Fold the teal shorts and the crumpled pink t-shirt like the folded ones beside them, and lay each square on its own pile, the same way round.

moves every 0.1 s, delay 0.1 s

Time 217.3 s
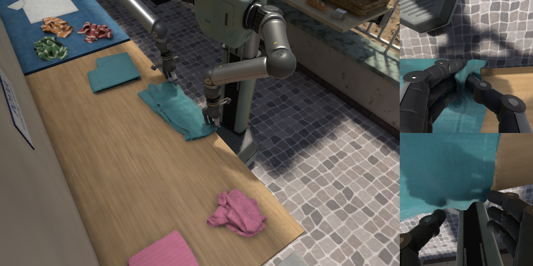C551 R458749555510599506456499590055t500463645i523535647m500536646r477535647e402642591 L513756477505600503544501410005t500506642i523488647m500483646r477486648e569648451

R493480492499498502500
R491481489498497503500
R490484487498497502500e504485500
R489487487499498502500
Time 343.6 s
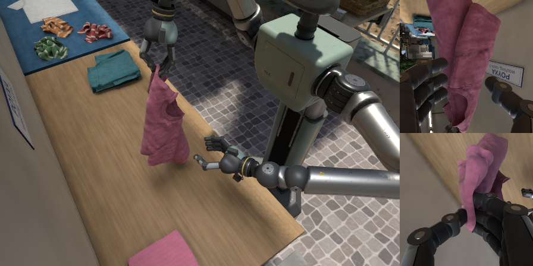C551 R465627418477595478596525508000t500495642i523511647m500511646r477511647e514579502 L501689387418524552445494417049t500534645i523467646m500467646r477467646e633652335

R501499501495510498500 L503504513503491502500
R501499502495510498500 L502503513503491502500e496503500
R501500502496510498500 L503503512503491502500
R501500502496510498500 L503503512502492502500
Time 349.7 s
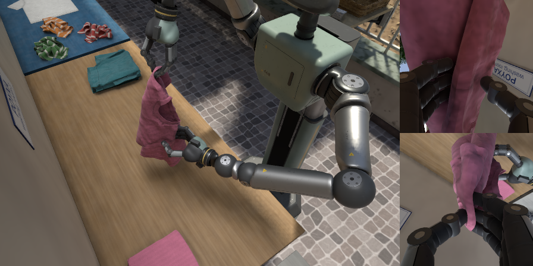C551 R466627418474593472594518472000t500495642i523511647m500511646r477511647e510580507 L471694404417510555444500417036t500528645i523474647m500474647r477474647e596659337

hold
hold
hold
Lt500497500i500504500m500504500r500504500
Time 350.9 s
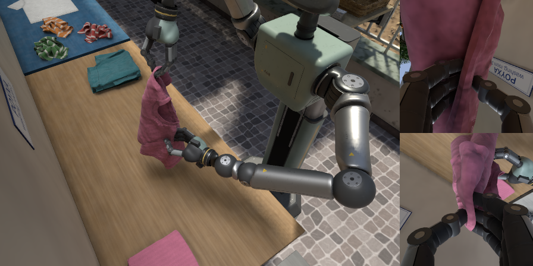C551 R466627418474593472594518472000t500495642i523511647m500511646r477511647e510580508 L471694404417510555444500417006t500513644i523489646m500489646r477489646e596659337

Lt500482491i500511496m500511496r500511496
Lt500489495i500504499m500510497r500504499
Lt500495498i500499501m500509497r500499501
Lt500499500i500496502m500508497r500497502
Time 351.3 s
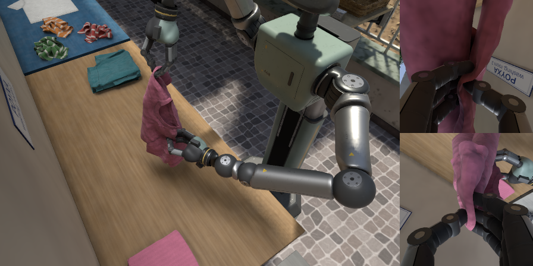C551 R466627418474593472594518472000t500495642i523511647m500511646r477511647e510580508 L471694404417510555444500417000t500505641i523499643m500489647r477499643e596659337

Lt500501501i500496502m500507498r500496502
Lt500502502i500496502m500506498r500496502
Lt500503502i500497502
Lt500503502m500505498r500498501
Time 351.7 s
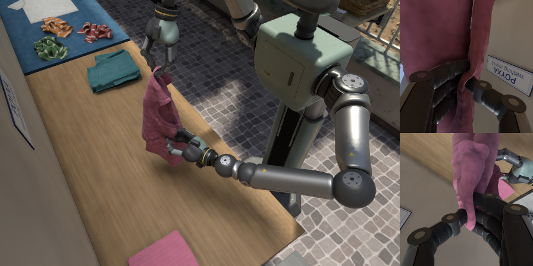C551 R466627418474593472594518472000t500495642i523511647m500511646r477511647e510580507 L471694404417510555444500417000t500506642i523496645m500489647r477495645e596659337

Lt500503501i500498501m500504499
Lt500502501
hold
hold
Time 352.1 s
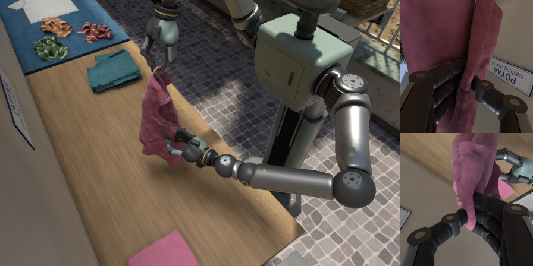C551 R466627418474593472594518472000t500495642i523511647m500511646r477511647e510580507 L471694404417510555444500417001t500510644i523494646m500491647r477494646e596659337

Lt500491497i500495501m500508495r500494501
Lt500486493m500510495
Lm500510494
Lr500498500
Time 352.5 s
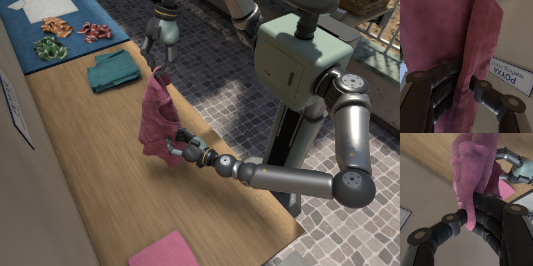C551 R466627418474593472594518472000t500495642i523511647m500511646r477511647e510580508 L471694404417510555444500417000t500507643i523490647m500491646r477490647e596659337

Lm500512494
Lm500513493
hold
hold
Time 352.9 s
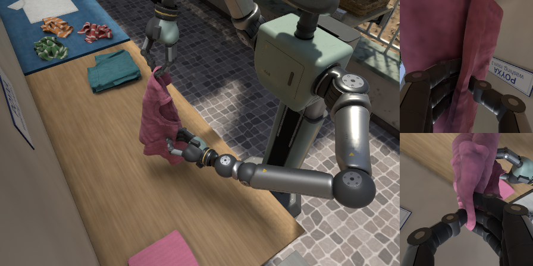C551 R466627418474593472594518472000t500495642i523511647m500511646r477511647e510580508 L471694404417510555444500417000t500506642i523489647m500490646r477489646e596659337

Lm500514493
hold
hold
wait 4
R500500502500499501500 L503498499498500499500
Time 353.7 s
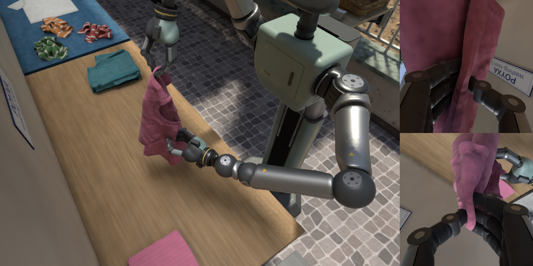C551 R466627418474593472594518472000t500495642i523511647m500511646r477511647e510580508 L471694404417510555444500417000t500506642i523489647m500490645r477489646e596659337

R500501503500498501500 L505497496497500498500
R500501504500497501500 L506496494496501498500
R499501505500496501500 L506496494495501497500
R499502505500496500500 L506496493494500497500
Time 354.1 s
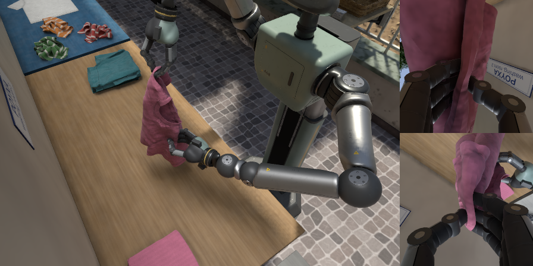C551 R465628419474592472595519475000t500495642i523511647m500511646r477511647e509581509 L472693402418515555444498417000t500506642i523489647m500490645r477489646e598656336

R499502505500496500500 L507496492494500497500
R498503505500495501500 L508495492494501496500
R498503505500495502500 L508493492494501496500
R499503506500495501500 L508493491493501496500
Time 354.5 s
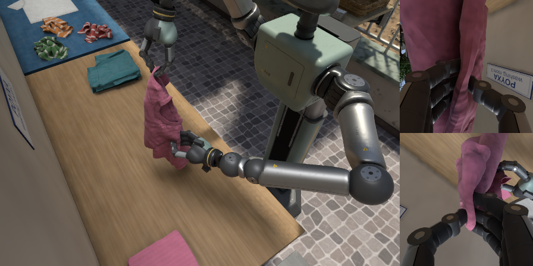C551 R464629420475592470596520482000t500495642i523511647m500511646r477511647e508581512 L475692398420524554443494418000t500506642i523489647m500490645r477489646e602651335

R499502506500494501500 L508493490493501496500e506482501
R498503506501494501500 L509492490492501495500
R497503506501494502500 L509490490492501495500
R498503506500494502500 L509489490491501495500
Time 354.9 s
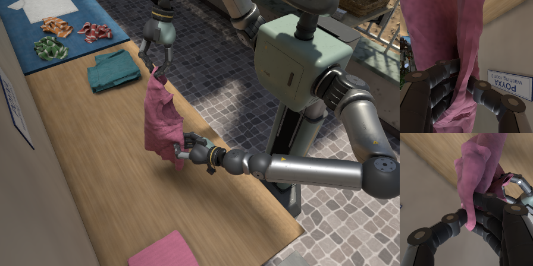C551 R463631422476592469597522491000t500495642i523511647m500511646r477511647e506582514 L479689393422535552441489420000t500506642i523489647m500490645r477489646e606643335

R498503507500494501500 L509489490491501495500
R498504507500493501500 L509488491491501495500
R497504507501493502500e498500506 L509487491491501494500
R497504507501493502500e499500505 L508485491490501494500
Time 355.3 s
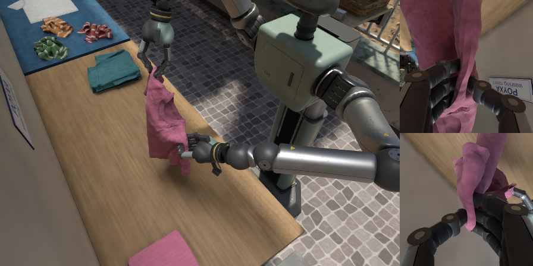C551 R462633424477592467597524500000t500495642i523511647m500511646r477511647e505583518 L483685388426548548439483422000t500506642i523489647m500490645r477489646e610636336

R498504506500493501500 L508484492490501494500
R498504507500493501500 L508484492491501494500m500514493
R497504507501492502500e492505505 L507483493491501494500
R497504507501492502500e491507504 L506482494490501494500
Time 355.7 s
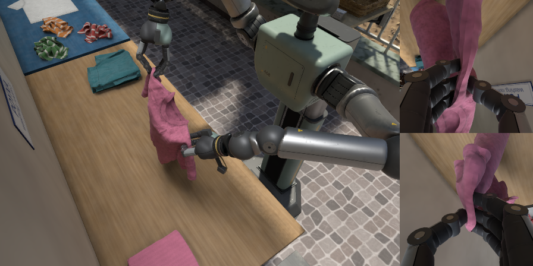C551 R460635426478591466596527511000t500495642i523511647m500511646r477511647e504584522 L487679384432560541436478426000t500506642i523489647m500490645r477489646e611627339

R497504507500493502500e491507504 L506482494490501495500
R497504507500493502500 L506482495490501495500
R498504507501493501500 L505481496490501494500
R498504507501493501500 L504480497490501494500
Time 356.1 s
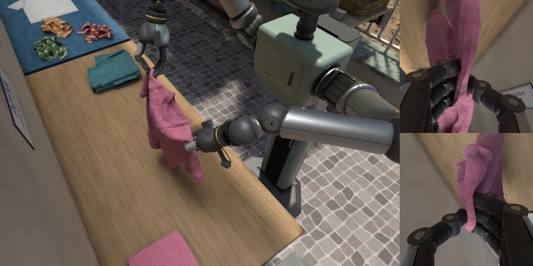C551 R458637429480591464593529524000t500495642i523511647m500511646r477511647e500587525 L489670380439572531433473431000t500506642i523489647m500489645r477489646e609616344

R497504506500493502500 L504480498491501495500
R497503506500493502500 L504480499491500495500
R498503506501493501500e493505502 L503481499491500494500e490475518
R498503506501494501500e492507502 L502481500491501495500e489475520
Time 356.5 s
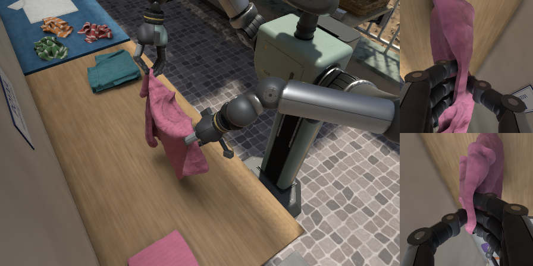C551 R457639431482591463589531532000t500495642i523511647m500511646r477511647e499588528 L491663379444580523430470435000t500506642i523489647m500489645r477489646e607609348

R497504506500494501500e492507503 L502481501492501495500
R498504506500494502500e495505503 L502482501492501495500
R499502505501494502500e497503502 L501482502492501496500
R499502505501495501500 L501483503493500496500
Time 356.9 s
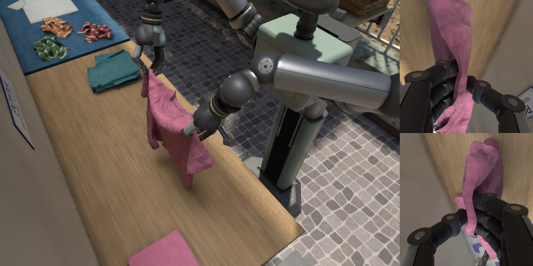C551 R455641433484591462585533542000t500495642i523511647m500511646r477511647e496590530 L491655379451586513426467441000t500506642i523489647m500489645r477489646e603597358

R499502504500495501500 L501483503493500496500
R499503504500495501500 L500485502494501496500
R499502504500495501500 L500486503494501496500
R499502504501496501500 L500487503495500497500
